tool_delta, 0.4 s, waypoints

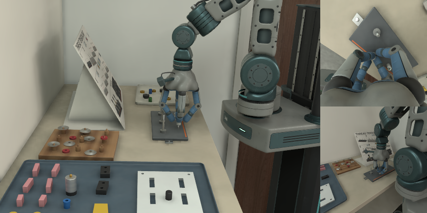R 79 456 1263, -1 100 0, -4 0 100, 0, tips 0 -6 156, 22 0 157, 0 10 157, -22 0 157. Base. Camera 504, 1 32 95, 100 -4 0

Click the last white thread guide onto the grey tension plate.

R500500505t500506497i500500500m500489494r500500500 B500500500
